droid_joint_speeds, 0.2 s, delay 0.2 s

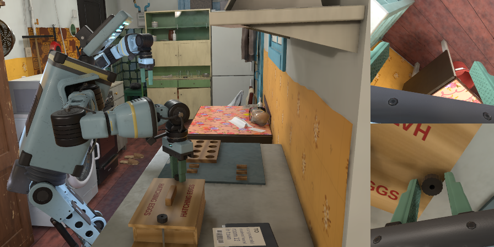R joints 123 114 -95 109 87 -93 -14, 253 -624 96, 0 0 -100, -15 99 0, 34. L joints 140 40 -86 107 115 -103 71, 430 168 296, 0 0 -100, 0 100 0, 110. Torso joints 423. Base. Camera -148 -1580 540, 40 88 -25, 91 -42 -3

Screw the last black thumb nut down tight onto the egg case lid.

[-0.08, -0.03, 0.00, -0.03, 0.02, 0.04, -2.01, 0.69, -0.02, 0.00, -0.01, 0.00, -0.01, 0.02, 0.00, 0.00, 0.007, 0.000, 0.000, 0.00]
